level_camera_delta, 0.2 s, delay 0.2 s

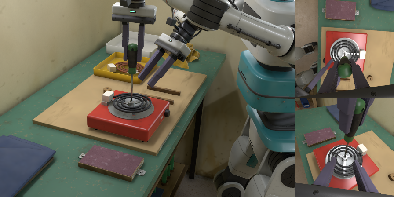R 19 549 1191, -59 71 -38, -54 0 84, 50. L -30 456 1160, -1 100 -2, -99 -1 16, 33. Base. Camera 714, 2 46 89, 100 -4 0

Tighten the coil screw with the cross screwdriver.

R500501500500500500500 L500503500500609500468
